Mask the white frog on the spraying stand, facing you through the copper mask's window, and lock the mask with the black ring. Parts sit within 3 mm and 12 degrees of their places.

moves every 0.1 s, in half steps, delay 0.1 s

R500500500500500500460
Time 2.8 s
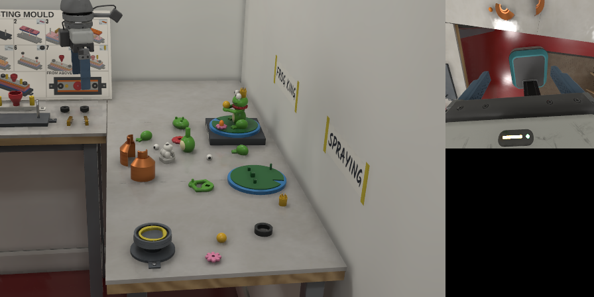C524 R421621613500600500538500407110e358508570

R509506505500500500460
R523516512500498500460
R548534524500494500460
R571552536500492500466
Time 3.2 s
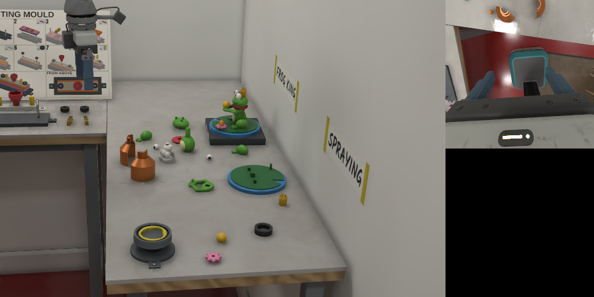C524 R424623615500600500539500408088e360509572

R590566544500490500500
R599572549500490500500
R601576550501490498500
R598580550501490498500
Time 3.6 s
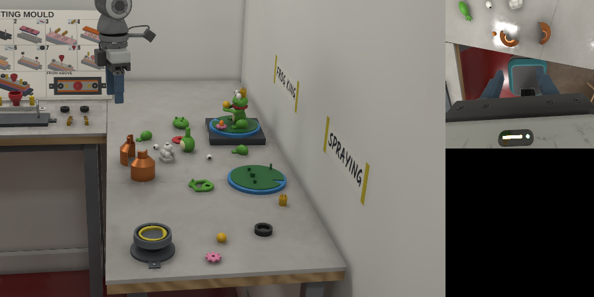C524 R442636623499600500545500411058e379516584

R596582549501490498500
R595584547501490498500
R583582540501490498500
R566578533
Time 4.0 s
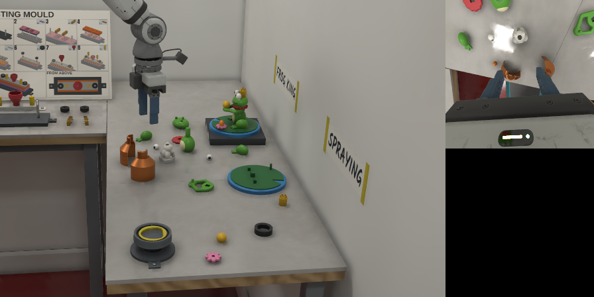C524 R459651632499600500550500413058e399530595

R544564524501496498500
R525548513
R511526506
R502510501
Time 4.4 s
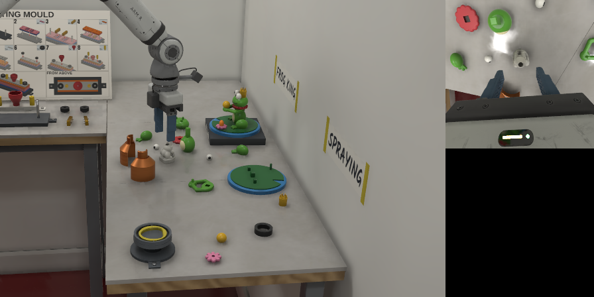C524 R469665637499600500553500415058e409542601

hold
hold
hold
hold
R501508498500498500500
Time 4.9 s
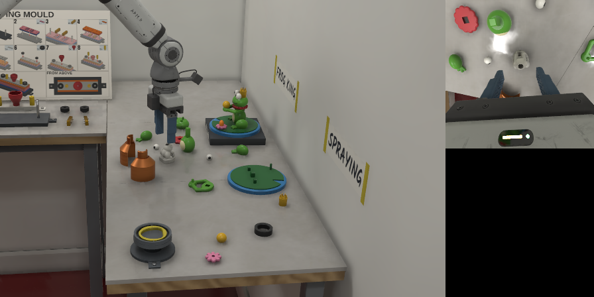C524 R469666637500600500553500415058e410543602

R502520496500496500500
R502536496500494500500
R501546498500494500500
R500548500
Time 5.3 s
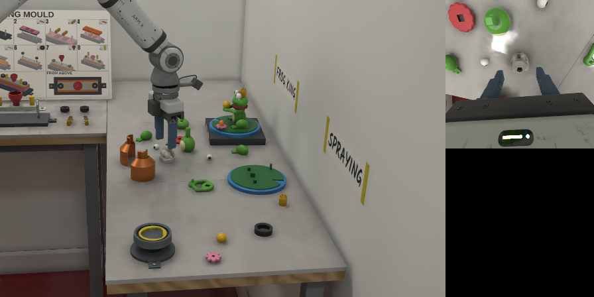C524 R469671636500600500556500417058e411545602

R500544500
R500532500
R500522500
R500510500
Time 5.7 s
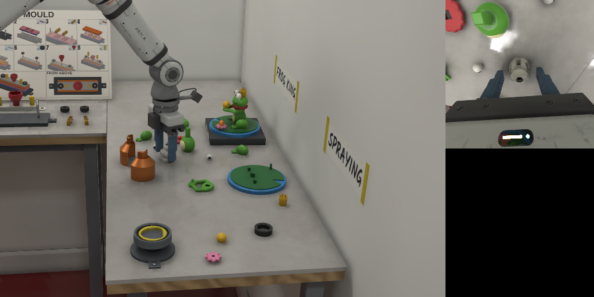C524 R469679636500600500556500417058e415550604

R500504500
hold
R500500500500498500460
R500500500500498500460
R500500500500500500460
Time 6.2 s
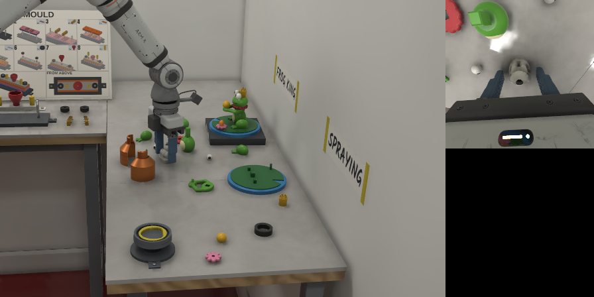C524 R469680636500600500557500418058e415551604

R500498500500500500460
R500498500500500500460
hold
hold
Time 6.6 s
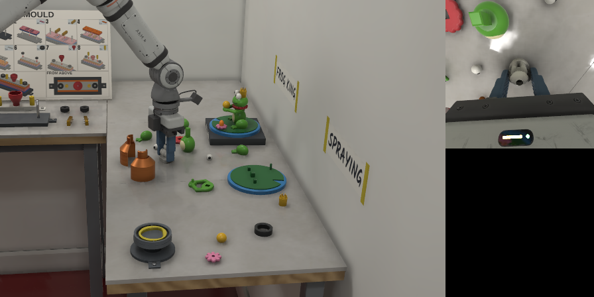C524 R469680636500600500557500418038e415551604

R498490499
R498480499
R500460500
R500446500
R500450500
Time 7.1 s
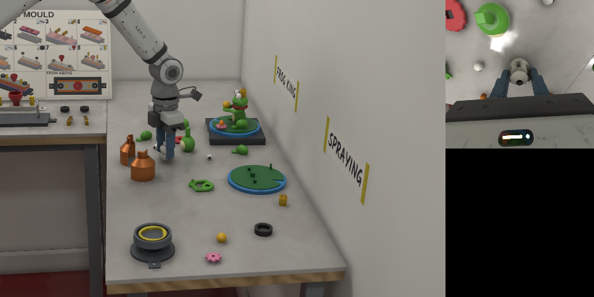C524 R469676636500600500557500418037e414549604

R498466499
R500484500
R500494500
hold
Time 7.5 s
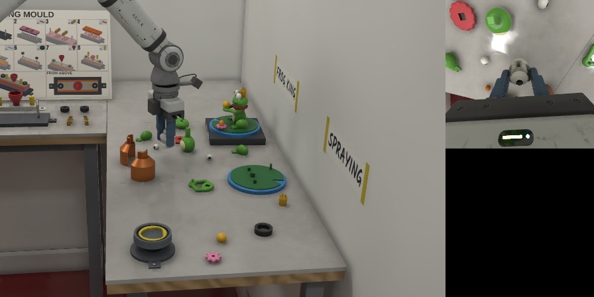C524 R469669636500600500557500418037e411545602

hold
R500492496500510500500
R501484489500524500500
R502474476500548500500
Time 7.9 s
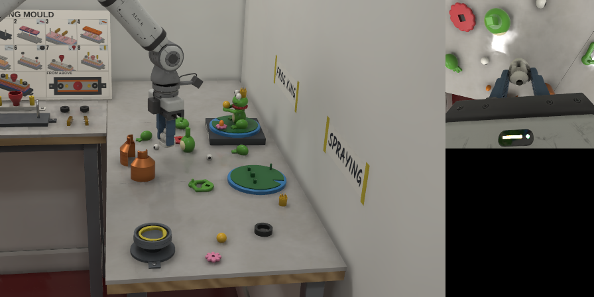C524 R469668636500600500553500415037e411544602

R500472462500568500500
R502470442500580500500
R503472427500582500500
R503476418500580500500
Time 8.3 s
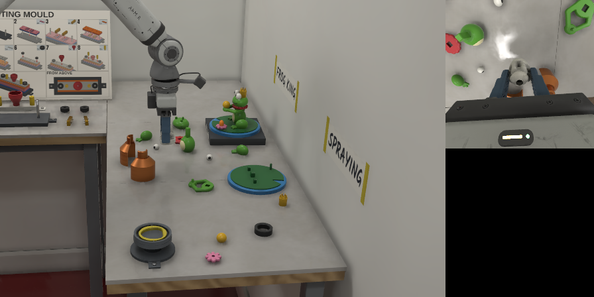C524 R470663627500600500509500400037e409540597

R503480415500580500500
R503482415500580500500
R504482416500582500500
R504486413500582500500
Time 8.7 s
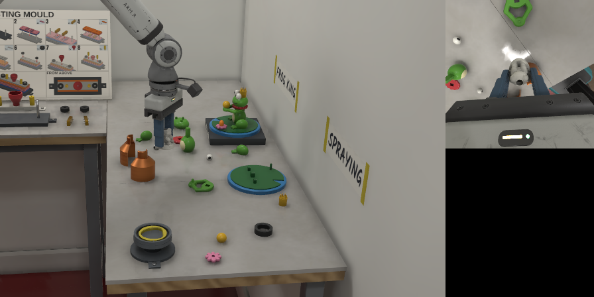C524 R470659612500600500461500408037e408534587

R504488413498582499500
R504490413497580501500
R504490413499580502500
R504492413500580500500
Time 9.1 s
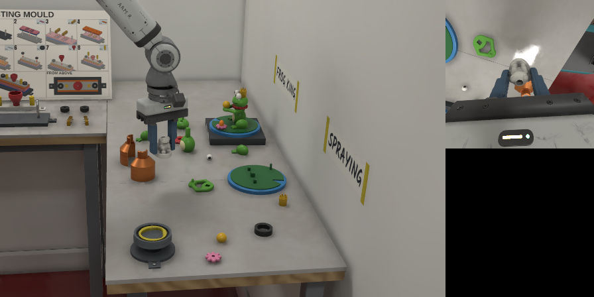C524 R471656593500600500414500449035e407531578

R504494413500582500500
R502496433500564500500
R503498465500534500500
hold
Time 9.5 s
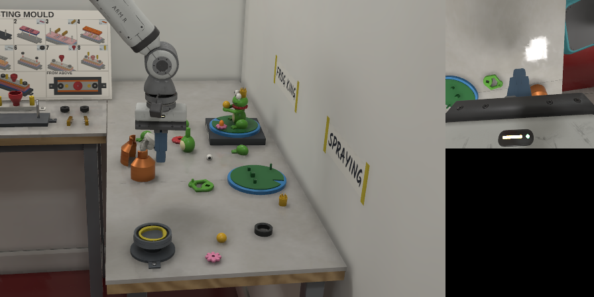C524 R472655578499600500400500496000e407529570

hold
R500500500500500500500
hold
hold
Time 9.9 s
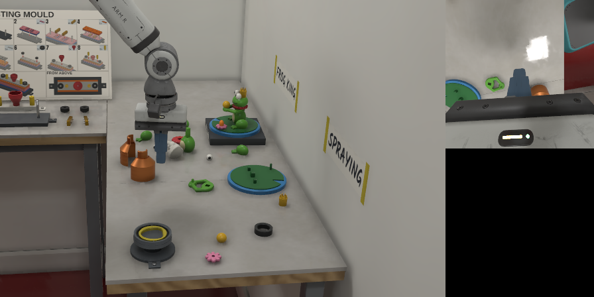C524 R472655577500600500400500497000e407529569

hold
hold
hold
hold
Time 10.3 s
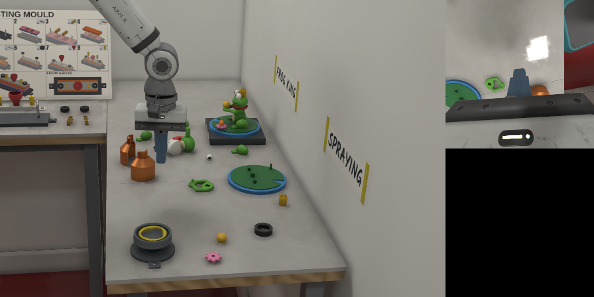C524 R472655577500600500400500497000e407529569

R499498511500490500540
R498498524499478502540
R498500546500456504540
R497504564499436506540
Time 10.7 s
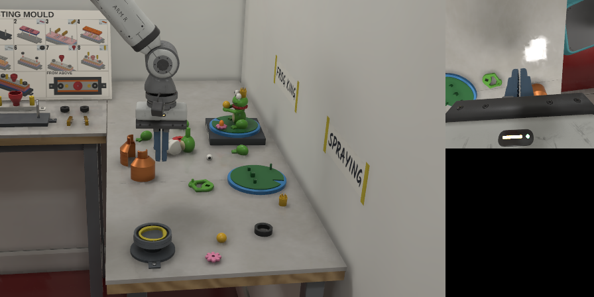C524 R472655580499600500400499490003e407529571

R494508583497426505540
R494510595497424505540
R494514599497424505500
R497514598495424504500
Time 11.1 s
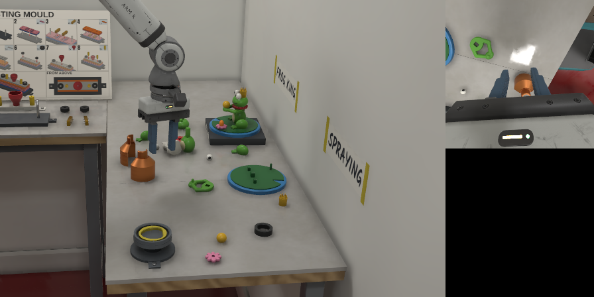C524 R471657598496600497420495441043e408532579

R495514597495424504500
R497512598494424503500
R497514598494426503500
R497516598495426502500
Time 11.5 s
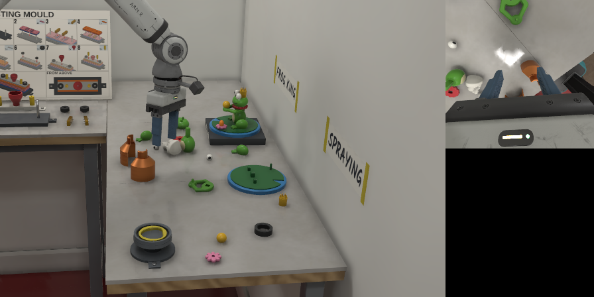C524 R470659615496600491455490411061e409537591

R497516598495424502500
R500516598494424499500
R501514591494424499500
R500514584494426499500
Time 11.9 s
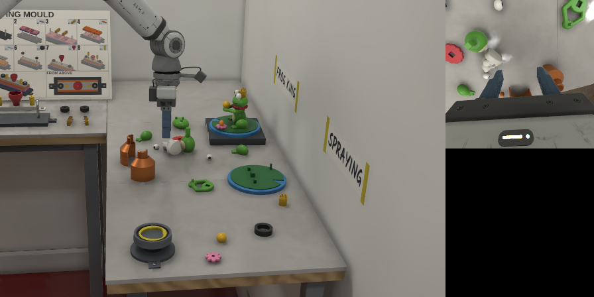C524 R470663637502599485513485402061e409544604

R501512571495426497500
R501512557495428497500
R501508541497444496500
R502508526499464497500
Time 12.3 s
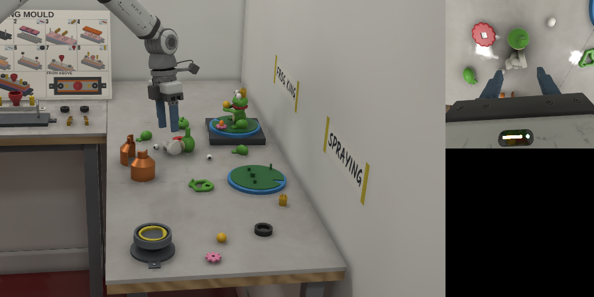C524 R470665649510598484554481418061e407549613

R501504512500482500500
R500502504500494500500
hold
hold
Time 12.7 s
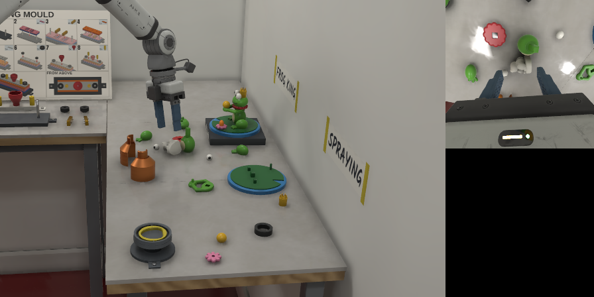C524 R470666653514598486567480429061e406549615

hold
R502508496503500504500
R504518493506500506500
R507532492508498507500
R506538494506498506500
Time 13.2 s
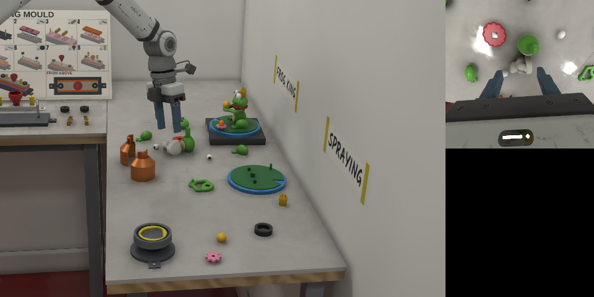C524 R471668652512599487567483428061e408550614

R504540493
R504538493502500501500
R503530495
R503522499
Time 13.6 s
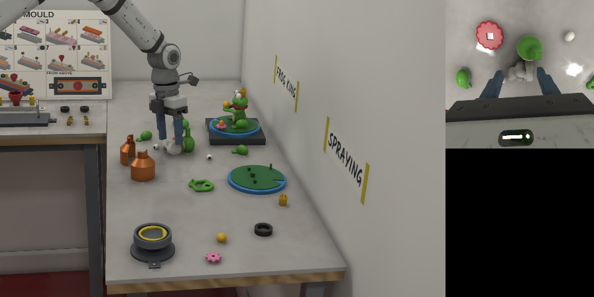C524 R472676651509599490568487428061e411554614

R502512501
R500504500
hold
R500498500500500500460
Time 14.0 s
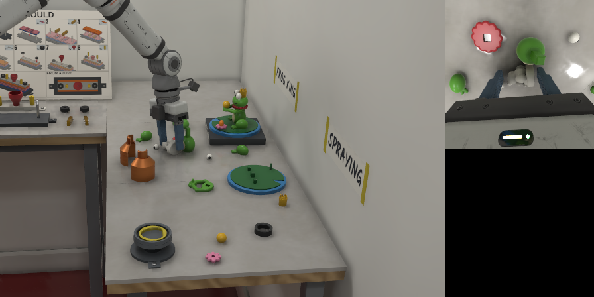C524 R472679651509599491568487428061e412556615

R500498500500500500460
R500500500500500500460
R498500499500500500460
R500500500500500500460
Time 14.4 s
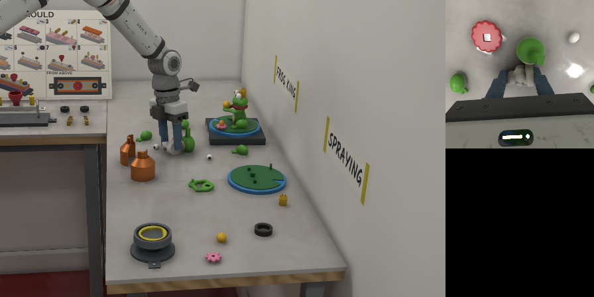C524 R472679651509599491568487428047e412556615

R500500500500500500490
R501496498500500500490
R499490497500500500490
R498478492
R497466489
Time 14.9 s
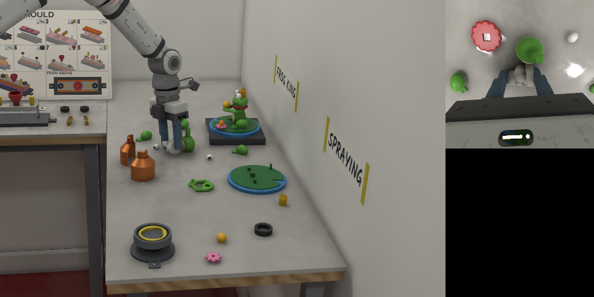C524 R472678651509599491568487428046e412556614

R497456485
R497452485
R497458485
R497470489
